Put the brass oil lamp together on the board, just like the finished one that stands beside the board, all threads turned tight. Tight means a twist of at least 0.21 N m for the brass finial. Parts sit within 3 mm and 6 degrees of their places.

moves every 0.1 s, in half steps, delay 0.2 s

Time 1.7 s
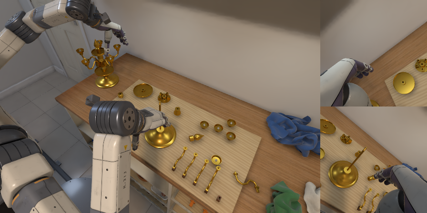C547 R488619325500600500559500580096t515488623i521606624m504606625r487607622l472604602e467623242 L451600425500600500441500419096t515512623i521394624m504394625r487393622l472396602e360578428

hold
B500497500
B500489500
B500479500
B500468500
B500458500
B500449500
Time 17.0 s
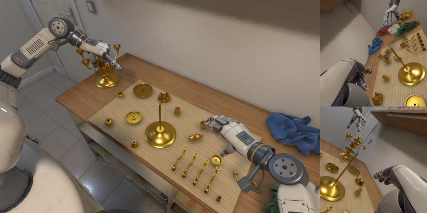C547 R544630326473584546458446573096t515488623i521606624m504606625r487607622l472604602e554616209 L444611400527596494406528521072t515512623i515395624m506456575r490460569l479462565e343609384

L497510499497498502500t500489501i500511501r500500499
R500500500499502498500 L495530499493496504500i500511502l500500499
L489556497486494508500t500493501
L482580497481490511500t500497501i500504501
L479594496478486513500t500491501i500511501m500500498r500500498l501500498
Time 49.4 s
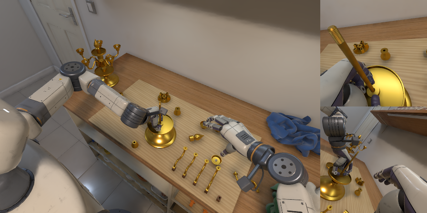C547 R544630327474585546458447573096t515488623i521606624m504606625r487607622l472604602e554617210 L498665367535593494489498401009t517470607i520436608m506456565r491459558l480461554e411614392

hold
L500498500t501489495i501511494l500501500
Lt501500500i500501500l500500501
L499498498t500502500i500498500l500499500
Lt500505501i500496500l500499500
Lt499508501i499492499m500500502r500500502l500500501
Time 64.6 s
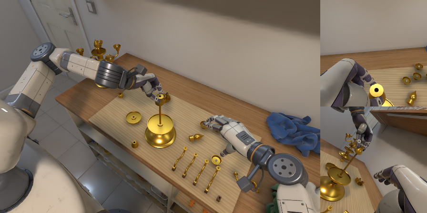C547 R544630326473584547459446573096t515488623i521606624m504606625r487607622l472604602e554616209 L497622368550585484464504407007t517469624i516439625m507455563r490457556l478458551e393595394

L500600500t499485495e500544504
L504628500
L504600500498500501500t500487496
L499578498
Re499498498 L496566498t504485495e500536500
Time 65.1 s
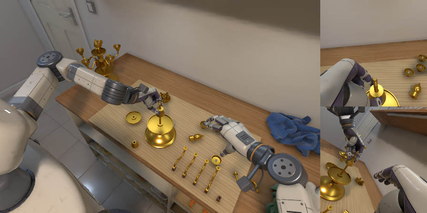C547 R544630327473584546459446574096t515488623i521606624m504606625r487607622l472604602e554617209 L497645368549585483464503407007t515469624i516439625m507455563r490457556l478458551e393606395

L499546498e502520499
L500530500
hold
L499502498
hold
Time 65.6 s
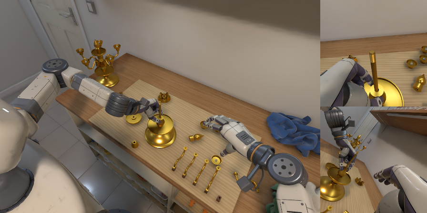C547 R544630327473584547459446574096t515488623i521606624m504606625r487607622l472604602e554617209 L497654368550585483464503407007t517469623i516439625m507455563r490457556l478458551e393612395

hold
L499500498t502489497i501511496
Lt501496499i501504499
Lt500501500i500499500
Lt500503500i500497500
Lt500505500i500496500
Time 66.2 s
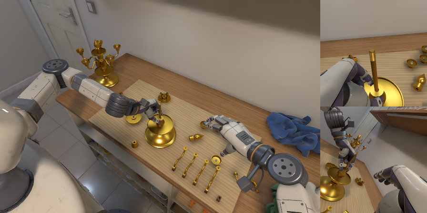C547 R544630327473584547459446573096t515488623i521606624m504606625r487607622l472604602e554617209 L497654367550585484464503407008t517470624i516437625m507455563r490457556l478458551e393612395

Lt499508500i500493500m500501505r500502504l500502504
Lt499506500i500494500m500501506r500501503l500501503
Lm500500506r500502506l501502505
Lm500500506r500500504l500500503
Lt499500501m499500505r500500504l500500503
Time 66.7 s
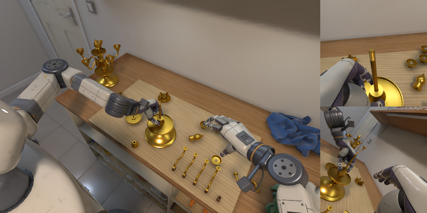C547 R544630326473584547459446573096t515488623i521606624m504606625r487607622l472604602e554617209 L497654367550585483464503407019t516477624i516430625m507456568r490458559l478459554e393612395

Lr500500502l500500502
Lm500500502r500500502
Lr500500502l500500501
Li499500500l500500501
L495492503t500512500i499488500r500501501
L484476508t500524500i500476501
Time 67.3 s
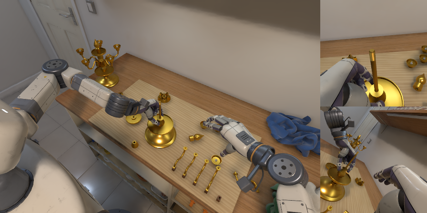C547 R544630326473584547459446573096t515488623i521606624m504606625r487607622l472604602e554617209 L497654367550585483464503407020t515478625i515429625m506456574r490459565l478460558e393612395

L471468522500498500500t500522500i500478500l501501501
L467470543500494500500
L475490567500490500500
L489518583499484503500e469502500
L500540593499482503500e483512499
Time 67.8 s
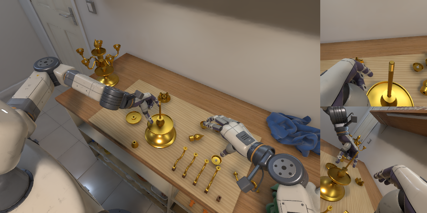C547 R544630326473584547459446573096t515488623i521606624m504606625r487607622l472604602e554617209 L491648376550585486468503405057t515502625i515404625m506456574r490460566l479461560e384610396

L503544594498482501500e487518498
L503544594498482501500e490522499
L501544595498482501500e497516499
L503546594501482502500
L504544596501480502500
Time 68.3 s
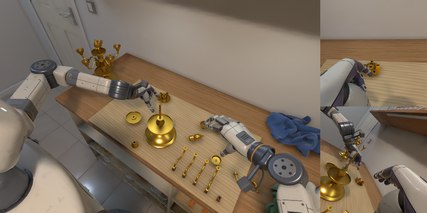C547 R544630326473584547459446574096t515488623i521606624m504606625r487607622l472604602e554617209 L491659400550586492483501402057t515503625i515403625m506456574r490460566l479461560e381613395

L504542588498482501500
L503540582498482501500
L502532569500486500500e516508500
L501522553500490500500
L501512532500494500500
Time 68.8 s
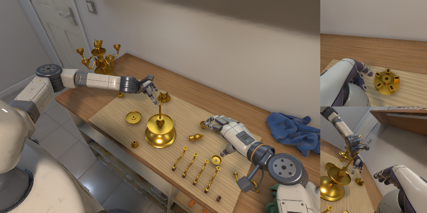C547 R544630327473584547459446574096t515488623i521606624m504606625r487607622l472604602e554617209 L492670422550587498498500400057t515503625i515403625m506456574r490460566l479461560e384618395

R500500500
hold
hold
hold
hold
hold
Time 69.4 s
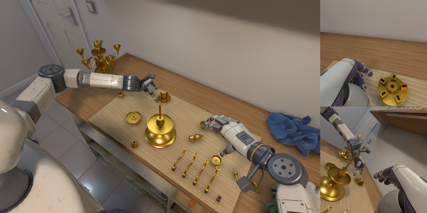C547 R544630327473584547459446573096t515488623i521606624m504606625r487607622l472604602e554617209 L492671426550587500500500400057t515503625i515403625m506456574r490460566l479461560e385618395

R502500499
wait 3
L514504501t500496500i500506500
L531508500
L539514500i500505500
L538518501t500497500i500505500
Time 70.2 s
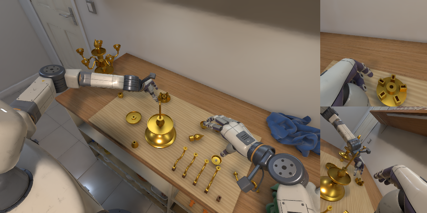C547 R544630326473584547459446574096t515488623i521606624m504606625r487607622l472604602e554617209 L495672426550587500500499400052t515499625i515408625m506456574r490460566l479461560e388619395

L532524499t500497500i500506500
L525526499502500499500t500497500i500505500
L516526500t500497500i500505500
L512522500t500497500i500505500
L506514499t500497500i500501500
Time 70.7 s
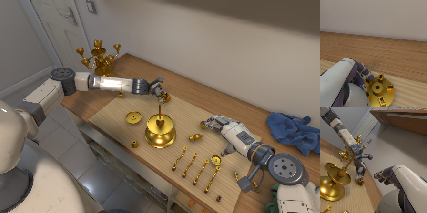C547 R545630326473584547459446574096t515488623i521606624m504606625r487607622l472604602e554617209 L502677426550587500500500400044t515495625i515416625m506456574r490460566l479461560e396623394

Lt500497500i500499500
Lt500497500
Lt500497500
Lt500497500
Lt500497500
Lt500497500
Lt500497500
Lt500497500
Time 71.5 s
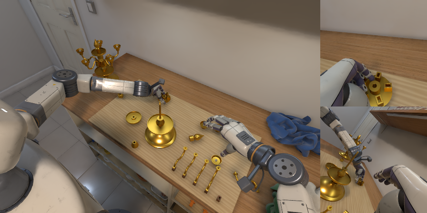C547 R545630326473584547459446573096t515488623i521606624m504606625r487607622l472604602e554617209 L503679426550586500500500400036t515487625i515417625m506456574r490460566l479461560e397624394

Lt500497500
Lt500497500
Lt500497500
Lt500496500
Lt500497499i500504500
Lt501491499i501511500m500500497r500500498l500499498
Lt501485497i501516498r500500497l501500497
Lt501484497i501515498m500500497r500500497l501500497
Lt501481496i501517497m500500497r500500497l501500498
Lm500500497r500500497l500500498
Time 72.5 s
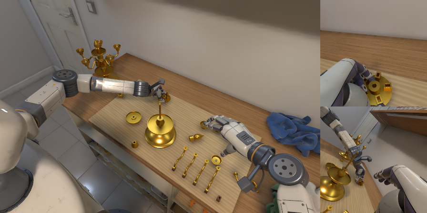C547 R545630326473584547459446573096t515488623i521606624m504606625r487607622l472604602e554617209 L503679426550587500500500400027t515482624i515422625m506456571r490460563l479461556e397624394

Lm500500497r500500497l500500498
Lm500500497r500500497l500500498
hold
Lm500500497r500499498l500499498
hold
L498494501
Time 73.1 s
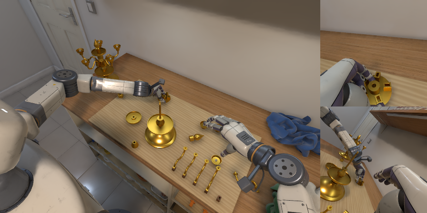C547 R545630326473584547459446573096t515488623i521606624m504606625r487607622l472604602e554617209 L503679426550587500500500400027t515482624i515423625m506456565r491460558l479460553e397624394

L498474501m500499498r499499498l500499499e498478504
L499452491
L499430468500502500500
L495418445i502517497r500498499l500499499
L492414432500504500500
L493416430500504500500e490462503
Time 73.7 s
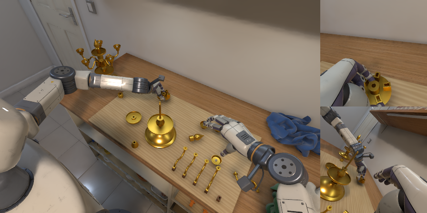C547 R545630327473584547459446574096t515488623i521606624m504606625r487607622l472604602e554617209 L503669422550587500500500400027t515481624i514422625m506455563r490459556l478459551e395617395

L495418429500506500500e495454503
L495418429
L493418425501504502500
L494416427500504500500
L494418427500506500500
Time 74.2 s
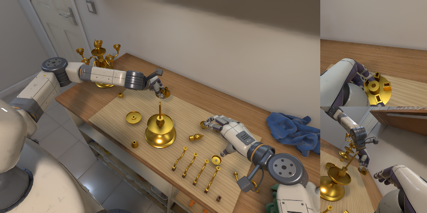C547 R545630327473584547459446574096t515488623i521606624m504606625r487607622l472604602e554617209 L501649404550587498497500400027t515481624i514422625m506455563r490457556l478458551e394607395

L494416427e511452496
L494416427500504500500e521450492
L494418427500504500500e520448490
L494418424500506500500
L494428424
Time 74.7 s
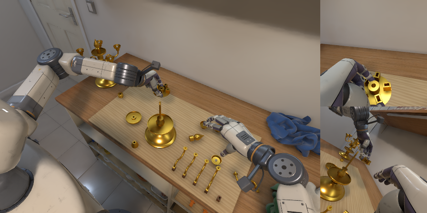C547 R545630327473584547459446573096t515488623i521606624m504606625r487607622l472604602e554617209 L499628386550586497493501400027t515481624i514422625m506455563r490457556l478458551e398596394

L493456418500504500500
L492486424500504500500
L495510445
L497516472498502501500
L499514491
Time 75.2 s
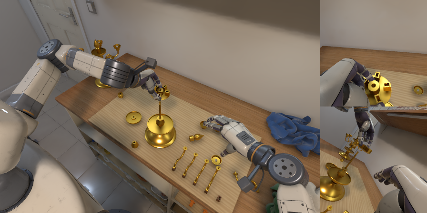C547 R545630326473584547459446573096t515488623i521606624m504606625r487607622l472604602e554617209 L497617367550586495490501401027t515481624i514422625m506455563r490457556l478458551e405590391

L499504498
hold
hold
hold
Lt500483497
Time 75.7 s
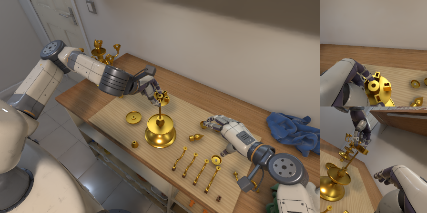C547 R545630326473584547459446573096t515488623i521606624m504606625r487607622l472604602e554617209 L497619364550587494489500401027t515481624i514422625m506455563r490457556l478458551e405590391

L500500500503500501500
L501502497504500500500
L500504496e503494498
L500508496503500501500e502494499
L499508498
L499510498
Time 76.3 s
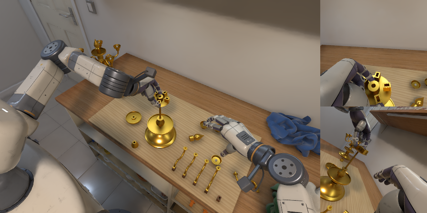C547 R545630326473584547459446573096t515488623i521606624m504606625r487607622l472604602e554617209 L497620364549587496489502401027t513481624i515422625m506455563r490457556l478458551e406590391

L499510498
L499510498
L500506500
L500502500
hold
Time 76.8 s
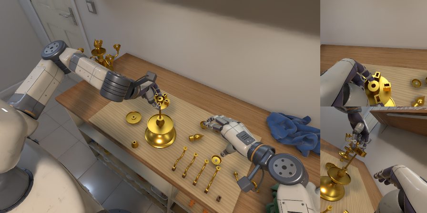C547 R545630327473584547459446574096t515488623i521606624m504606625r487607622l472604602e554617209 L497623364549587496489502401027t513481624i515422625m506455563r490457556l478458551e406591391

hold
L497518499
L497542499
L498568501
L501580502e505540504
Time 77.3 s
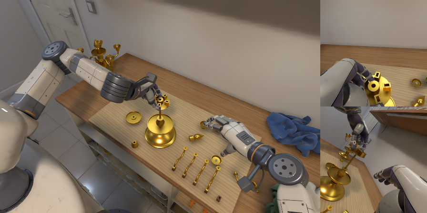C547 R545630326473584547459446573096t515488623i521606624m504606625r487607622l472604602e554617209 L497626364549587496489502401027t513481624i515422625m506455563r490457556l478458551e406594392

L500580500e501542506
L500566500e502534503
L498544501e499526503
L500524500t503482497e502510499
Re501496502 L500510500
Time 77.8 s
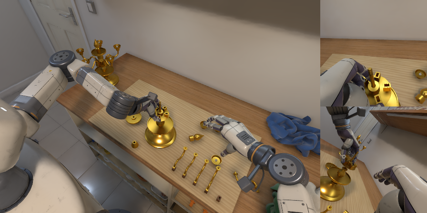C547 R545630327473584547459446574096t515488623i521606624m504606625r487607622l472604602e554617209 L497645364549587496489502401027t513481624i514422625m506455563r490457556l478458551e407603393

hold
hold
hold
hold
hold
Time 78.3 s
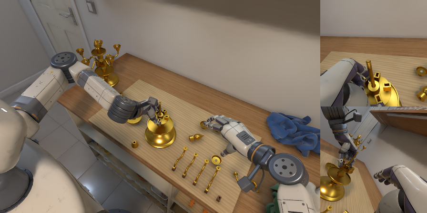C547 R545630326473584547459446573096t515488623i521606624m504606625r487607622l472604602e554616209 L497647364549587497489502401028t515482624i515422625m506455563r490457556l478458551e407603393

L500500500t500487498i502513499
Lt500496500i501504500
Lt500501500i500499500
L500500500t500503500i500497500
Lt500505500i500495500
Lt500508500i500492500m500501505r500502504l500502504
Lt500506500i500491500m500502507r500501504l500501503
Lt501503500i501493500m500502507r500502507l501502505
Li501501500m500500506l500500503
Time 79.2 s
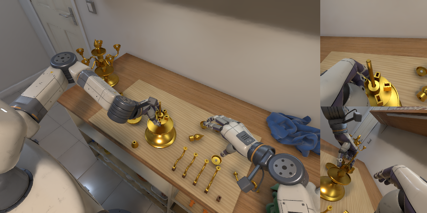C547 R545630326473584547459446573096t515488623i521606624m504606625r487607622l472604602e554616209 L497647364549587497489502401039t514490625i514414625m507457567r490458559l478459553e407603393

Li500504500r500500503l500500503
Lt500499500m500499503r500500502l500500502
Li500502500r500500502
Ll500500501
Lr500500501l501500501
L493490500t500507500i500493500
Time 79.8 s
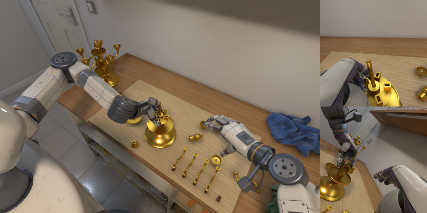C547 R545630326473584547459446573096t515488623i521606624m504606625r487607622l472604602e554616209 L497647364549587497489502401039t515490625i515416625m506456574r490460565l478460558e407603393

L478472502i500492500
L457464514499496498500i500495500l500501501
L437472531499488498500
L426494551498482501500i500501500
L423520567498476501500e415510509
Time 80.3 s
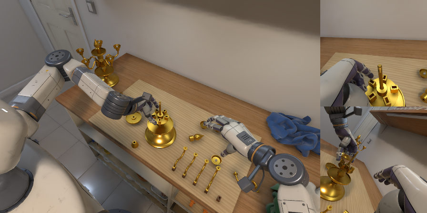C547 R545630326473584547459446573096t515488623i521606624m504606625r487607622l472604602e554616209 L490641367550586498493502400049t515497625i515409625m506456574r490460566l479461559e399601394

L426538575498474501500
L427542576500472500500
L427542576500472500500
L426544575500472500500e423520492
L427544576500472500500e424516490
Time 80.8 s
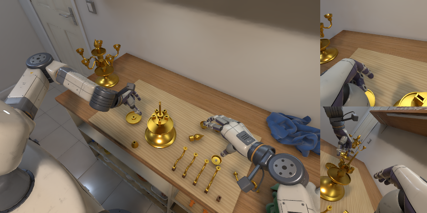C547 R545630326473584547459446573096t515488623i521606624m504606625r487607622l472604602e554617209 L468650387549587510518501402049t515497625i515410625m506456574r490460566l479461560e378607395

L427542576500472500500e430518484
L427542576500472500500e433520482
L427542576500472500500e435514481
L427542576500472500500e439510480
L427542576500472500500
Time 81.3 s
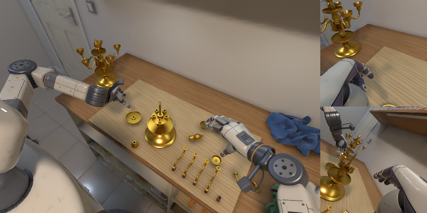C547 R545630326473584547459446573096t515488623i521606624m504606625r487607622l472604602e554616209 L451660405546587520539501408049t515497625i515410625m506456574r490460566l479461560e359611391

L430540574500472500500
L431538572500474500500
L443532560500478500500
L457524545500484500500
L476514526500490500500
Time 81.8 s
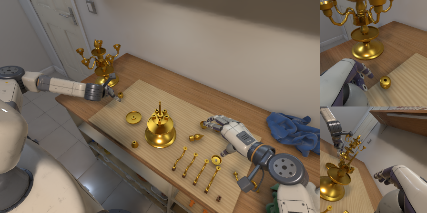C547 R545630326473584547459446573096t515488623i521606624m504606625r487607622l472604602e554616209 L433670424540587529559500419049t515497625i515410625m506456574r490460566l479461560e348614386

L490506511
hold
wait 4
L502500499
hold
hold
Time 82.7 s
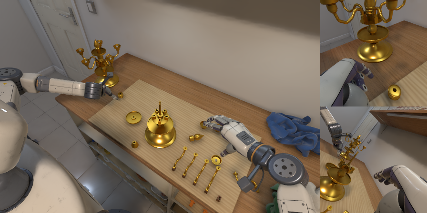C547 R545630326473584547459446573096t515488623i521606624m504606625r487607622l472604602e554616209 L430672428539587531562500422049t515497625i515410625m506456574r490460566l479461560e347615386

hold
L512502509t500496500i500505500e514492508
L523506519e526498512
L530512524t500496500i500505500e533502515
L528520523t500496500i500505500
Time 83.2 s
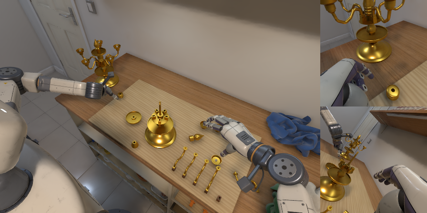C547 R544630326473584547459446573096t515488623i521606624m504606625r487607622l472604602e554616209 L432672429539587531562500422044t515494625i515414625m506456574r490460566l479461560e349614387

L523526519i500505500
L517526513t500497500i500505500
L512524509t500497500i500505500
L511520507t500497500i500505500
L505514504t500497500i500505500
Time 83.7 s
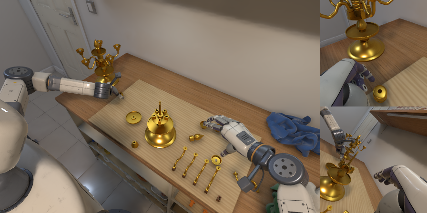C547 R544630326473584547459446574096t515488623i521606624m504606625r487607622l472604602e554616209 L438678434539587531562500422035t515489625i515421625m506456574r490460566l479461560e356616390

L501506502t500496500i500505500
Lt500496500i500505500
Lt500496500i500505500
Lt500495500i500505500
Lt500495500i500505500
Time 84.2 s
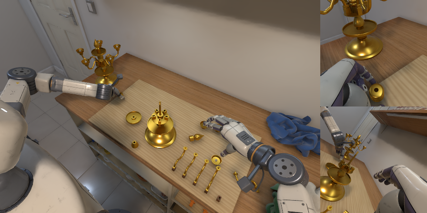C547 R544630326473584547459446573096t515488623i521606624m504606625r487607622l472604602e554616209 L439680434539587531562500422026t515484625i515429625m507456574r490460566l479461560e357617390

Lt500495500i500501500
Lt500495500
Lt500495500
Lt500495500
Lt500495500
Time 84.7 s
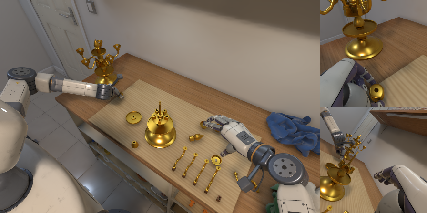C547 R545630326473584547459446573096t515488623i521606624m504606625r487607622l472604602e554616209 L439680434539587531562500422017t515476625i515431626m507456574r490460566l479461560e357617390

Lt500499500i500502500
Lt500493498i501509498m500500499r500500499l500500499
Lt501487496i502515496m500500497r500500497l501500497
Lt501483495i502518495
Lm500500497r500500497l501499497
Lt501483495m500500497r500500497
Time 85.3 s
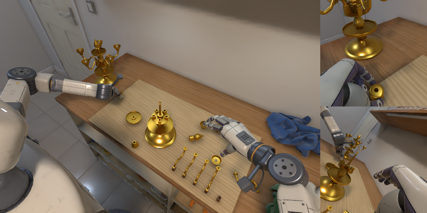C547 R545630326473584547459446573096t515488623i521606624m504606625r487607622l472604602e554616209 L439680434539587531562500422013t515473624i515433625m507456572r490460563l479461557e357617390

Lm500500497r500500497l500500498
Lm500500497r500500497l500500498
L502484499
L504460495m500500497r500499497l500499498
L518438480500506500500
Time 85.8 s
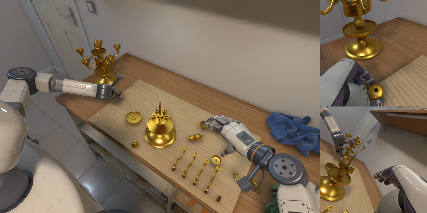C547 R545630326473584547459446574096t515488623i521606624m504606625r487607622l472604602e554616209 L439679434539587531562500422013t515472624i515433625m507456567r490460559l479460554e357617390

L537430457500516500500i503517495m500500497l500499498e505474504
L554426438500522500500m500499498r499499499e514470508
L559426432500524500500e527472510
L562426433500524500500
L560428434500524500500m500500499r500499499l500499500
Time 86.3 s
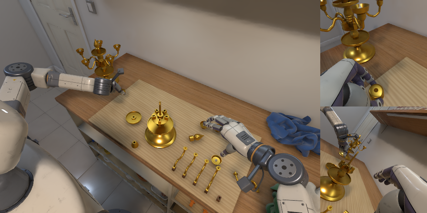C547 R545630326473584547459446573096t515488623i521606624m504606625r487607622l472604602e554617209 L449662423543587526551500414013t515472624i515433625m507455564r490458557l478459551e359611391

L558430433500524500500
L559430432500524500500e541466510
L559428432500524500500
L560428434500524500500
L559428432500526500500
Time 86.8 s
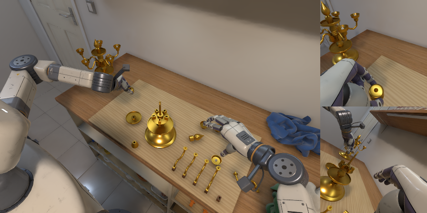C547 R545630326473584547459446574096t515488623i521606624m504606625r487607622l472604602e554616209 L466642403548587516530500405013t515472624i515433625m507455563r490457556l478458551e370603394

L560428434500524500500e553458503
L560428434500524500500
L560428434497524499500
L561432431497526499500
L563436430500526500500e564460490
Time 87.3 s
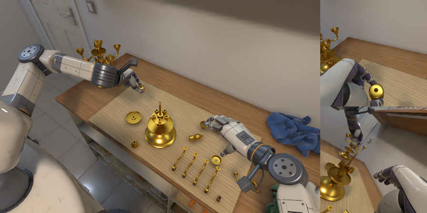C547 R545630326473584547459446574096t515488623i521606624m504606625r487607622l472604602e554616209 L480625388549587506511500401013t515472624i515433625m507455563r490457556l478458551e384594394

L564458427500524500500e567466488
L565484426500522500500e570482488
L551508441499518498500e555496490
L532520464499512498500e535508496
L512518486e513506499
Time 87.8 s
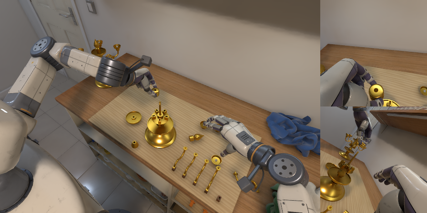C547 R545630326473584547459446574096t515488623i521606624m504606625r487607622l472604602e554616209 L496617369549587495491500400013t515472624i515433625m507455563r490457556l478458551e401587392

Le504504500
hold
L500500500
hold
L500500500
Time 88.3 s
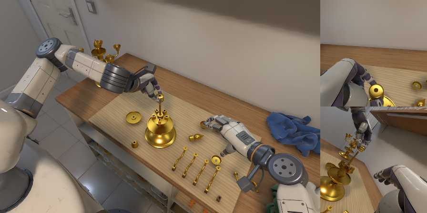C547 R544630326473584547459446573096t515488623i521606624m504606625r487607622l472604602e554616209 L497620367550587494489499401013t515472624i515433625m507455563r490457556l478458551e403588392

hold
L499500498502500499500
L499504498
L499508498502500499500
L500510500
L500510500
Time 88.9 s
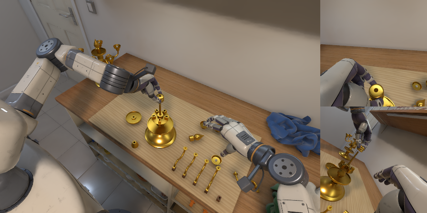C547 R545630326473584547459446573096t515488623i521606624m504606625r487607622l472604602e554616209 L497620367550586495489500401013t515472624i515433625m507455563r490457556l478458551e403589392

L500510500
L500508500
L500508500
L498508501
L498506501
